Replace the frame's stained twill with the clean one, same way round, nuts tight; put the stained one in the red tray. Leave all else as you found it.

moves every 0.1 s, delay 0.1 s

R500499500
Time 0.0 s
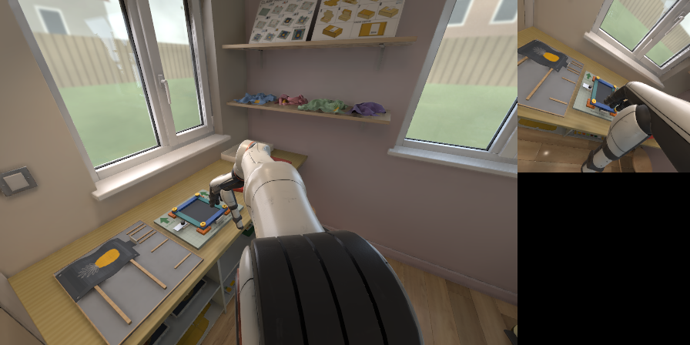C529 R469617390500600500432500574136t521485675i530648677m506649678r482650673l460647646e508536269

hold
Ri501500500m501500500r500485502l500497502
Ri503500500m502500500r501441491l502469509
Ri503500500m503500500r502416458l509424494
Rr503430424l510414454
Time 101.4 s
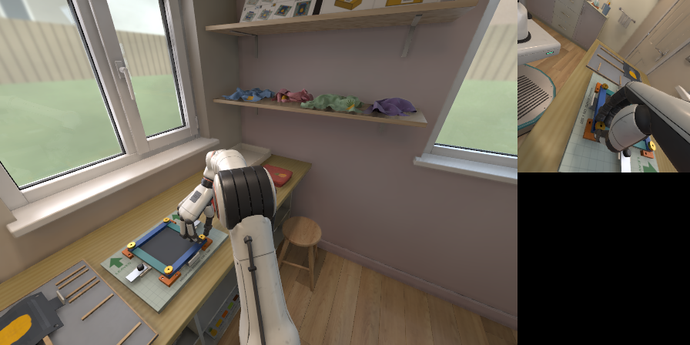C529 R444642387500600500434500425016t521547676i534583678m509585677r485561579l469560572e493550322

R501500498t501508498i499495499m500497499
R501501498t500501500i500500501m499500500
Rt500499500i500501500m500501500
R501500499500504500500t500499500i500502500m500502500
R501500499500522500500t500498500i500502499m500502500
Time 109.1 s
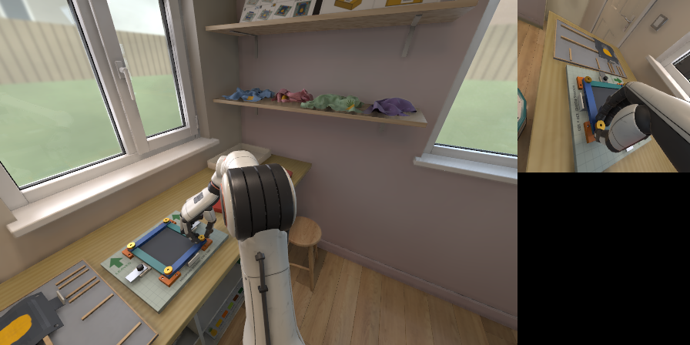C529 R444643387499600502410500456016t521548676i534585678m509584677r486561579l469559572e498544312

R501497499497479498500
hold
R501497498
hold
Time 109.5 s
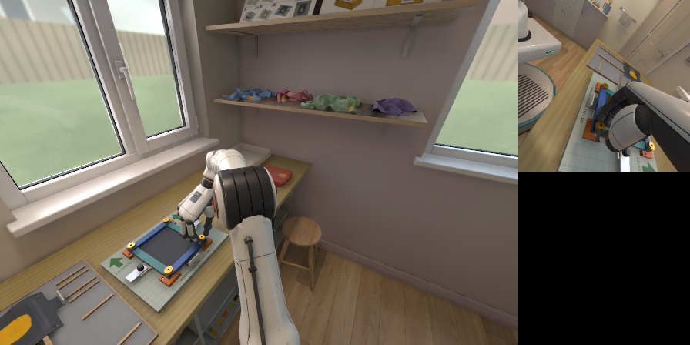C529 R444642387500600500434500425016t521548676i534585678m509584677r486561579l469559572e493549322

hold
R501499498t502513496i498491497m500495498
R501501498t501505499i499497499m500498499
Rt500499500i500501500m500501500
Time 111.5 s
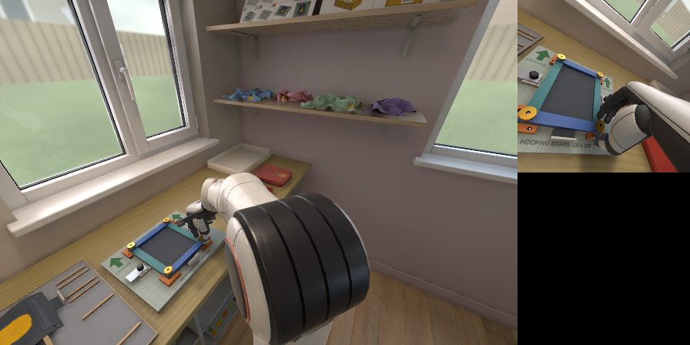C529 R445643387499600499439500579031t521540676i534592678m509592678r486557593l469556585e506535279

R500499499501516500500
R499499499500516500500
R499499499500516499500
R500500500500516499500
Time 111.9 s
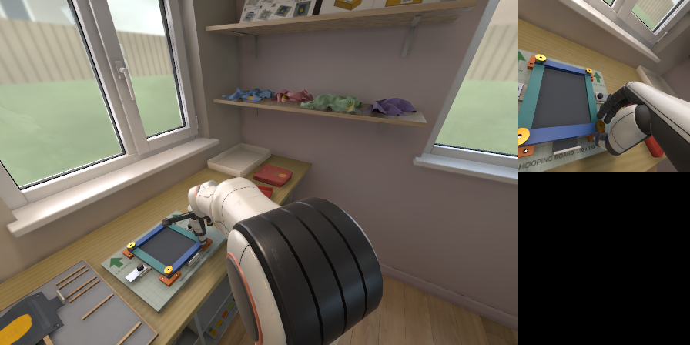C529 R444643387499600499463500593031t521540676i534592678m509592678r486557594l469556585e507535277

R500500500500516499500
R500500500500516499500
R500499500501517500500
R500500499501520500500
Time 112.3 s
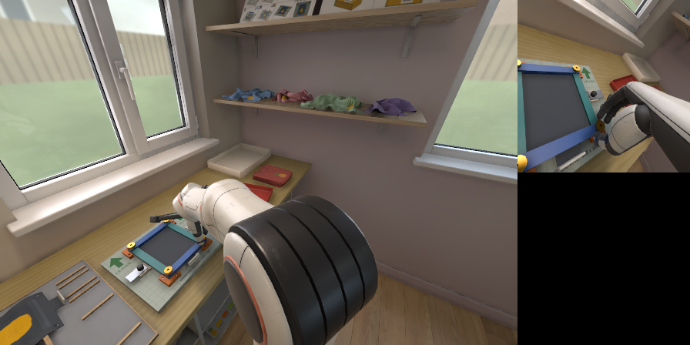C529 R444643387499600500488500599031t521540676i534592678m509592678r486557594l469556585e506535277

R500500499500527499500
R500500500500533499500
R500500500500538499500
R500500500499544499500
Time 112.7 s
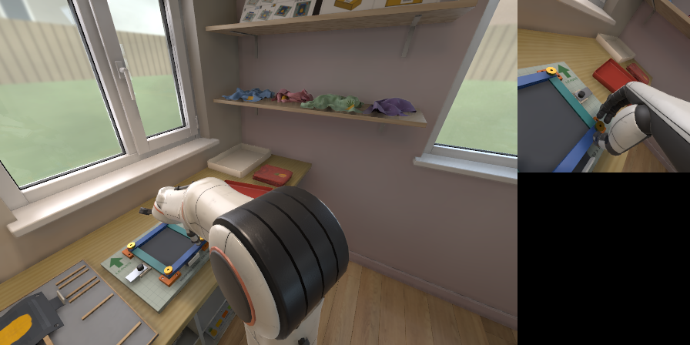C529 R445642387499600501535499594031t521540676i534592678m509592678r486557594l469556585e500536284

R500501500499540499500
R499502499499522499500
hold
hold
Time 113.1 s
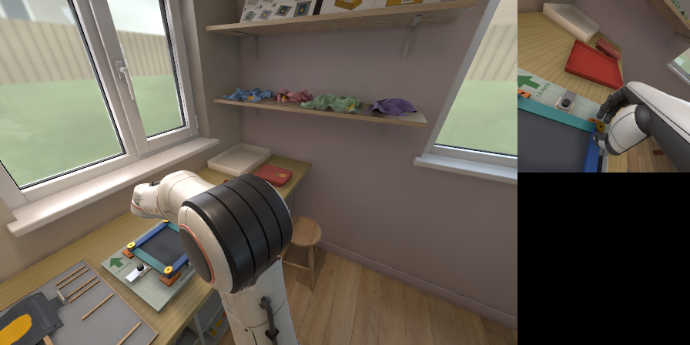C529 R444643387500600501567499574031t521540676i534592678m509592678r486557594l469556585e493538291

hold
Rt500504500i500495500m500496500
R501499499t500509500i500494500m500495500
Rt500509500i500494500
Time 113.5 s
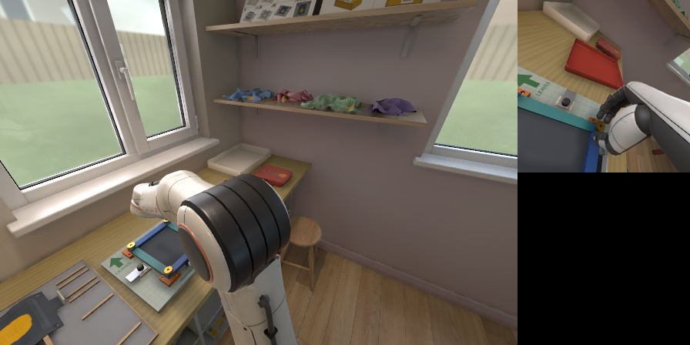C529 R444643387500600500566500575026t521542676i534589678m509590678r486557594l469556585e492538291

Rt500500501i500494500m500495500
Rt500497500i500499500m500495500
Rt500503499i499497499m500500499
Rt501512497i499496498m500499498r500501498l501500498
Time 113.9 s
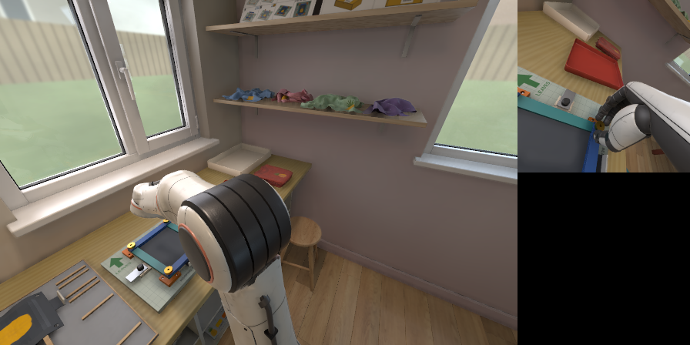C529 R444643387500600500566500575020t521544677i534586679m509585678r486557594l469556585e492538291

Rt501515496i499493498m500497498r500500496l501501496
Rt501511497i499494498m500497499r500500496
Rt501511497i499493498r500500496l501501496
Rt501511497i498492498m500496499r500500496l501501497
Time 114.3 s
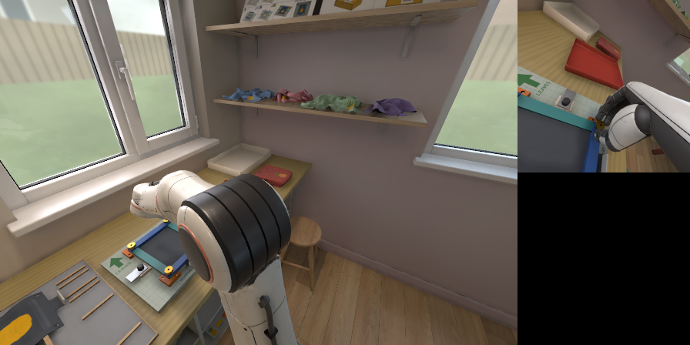C529 R444643387500600500566500575017t521547676i534585678m509585677r486557590l470557581e492538291

Rr500500496l501501497
R501499500500493500500r499501496l500501497
R501500500500474500500r499501496l500500497
R502499499500459500500t501512496i499492497r500501496l500500497
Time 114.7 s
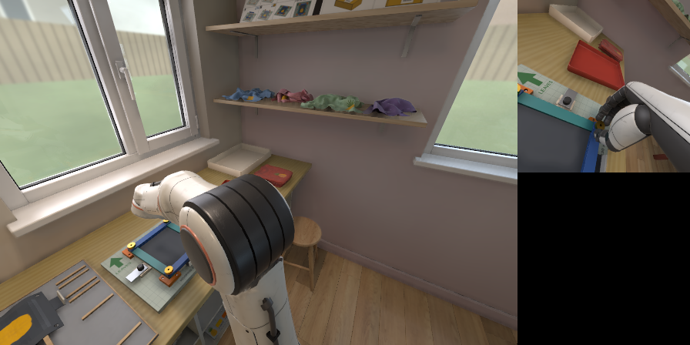C529 R444643387500600500552500585016t521547676i533585679m509585677r486558584l470558576e496537288

R502499499500458501500t501514496i499491497m500496498r500501496l500501497
R501500499500462501500t501516496m500495498l500501497
R501499499500467501500t501517495i498490496r499502498
R501499499501475501500i498490497m500494498
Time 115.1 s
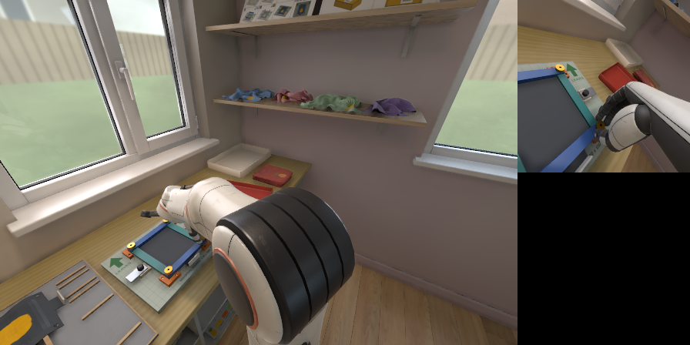C529 R444643387501600499496501600016t521548676i534585678m509585677r486559580l469559573e505535279

R501499500501481501500r499502499
R501499500500483501500r500502499
R501499500500484501500
R501499500500484501500
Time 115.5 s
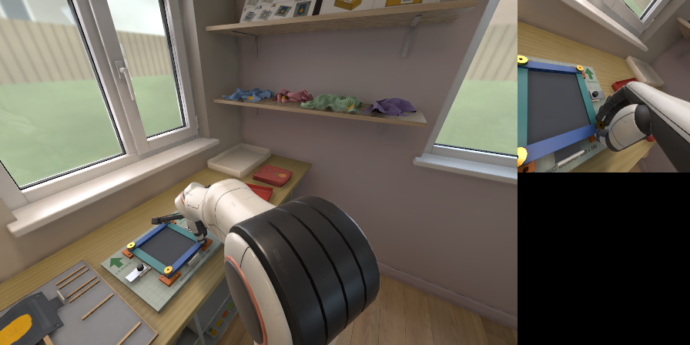C529 R444643387501600500472500596016t521548676i534585678m509585677r486561579l469559572e506535277

R501500500500484501500
R501500500500484501500
R501499500500484501500
R501500500500484501500
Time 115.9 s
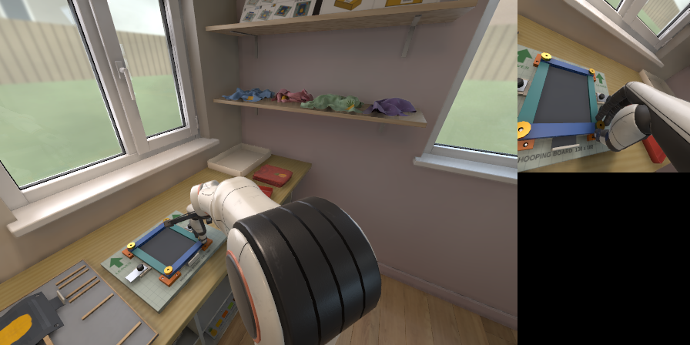C529 R445643387500600500449500586016t521548676i534585678m509585677r486561579l469559572e507535277

R501500500499484500500
R501500500499484500500
R501500500499484501500
R501500499499480501500
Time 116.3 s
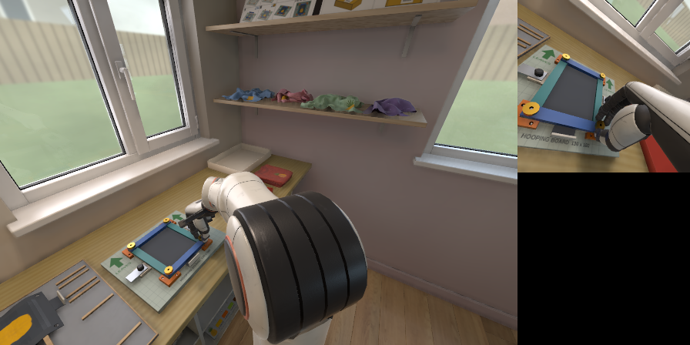C529 R445643387501600500429500571016t521548676i534585678m509585677r486561579l469559572e506535280

R500500499500476501500
R500500499499474501500
R501500499499472500500t502516495m499493496
R501500500499467500500
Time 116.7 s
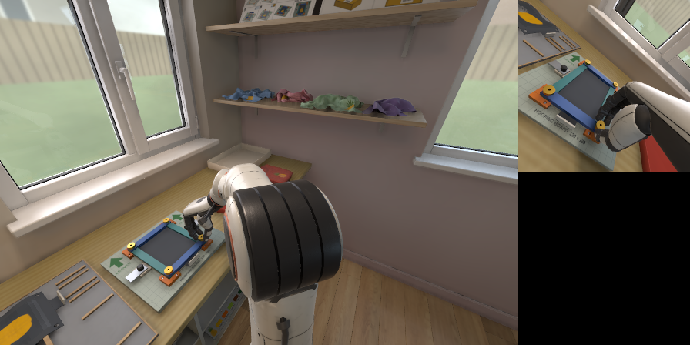C529 R444643387500600501407500535016t521548676i534585678m509585677r486561579l469559572e503536290

R500500500499461500500
R500501499498455500500
R501501499498451500500
R501501499498450499500
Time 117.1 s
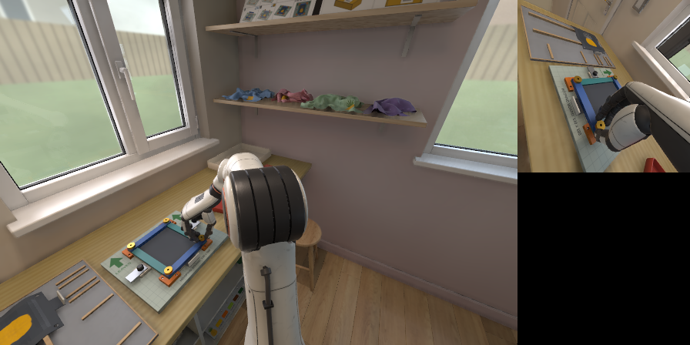C529 R444642387500600502402500480015t521548676i534585678m508584676r486561579l469559572e500540303

R501501499498448499500
R500499499497462499500
R501497499497484498500
hold
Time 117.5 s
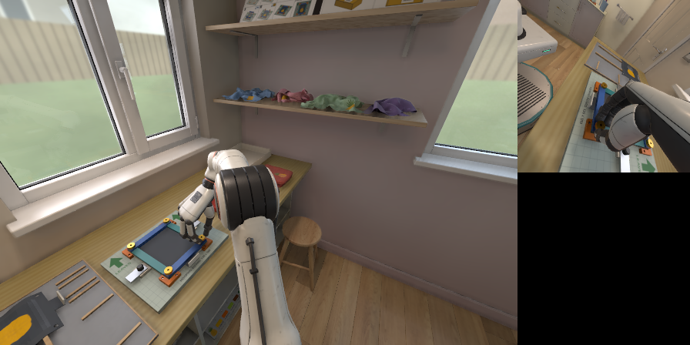C529 R445642387499600501433500425015t521548676i534585678m508584676r486561579l469559572e493549321

R501498499499500499500
Rt503510497i498492497m500497499
R500499499
hold
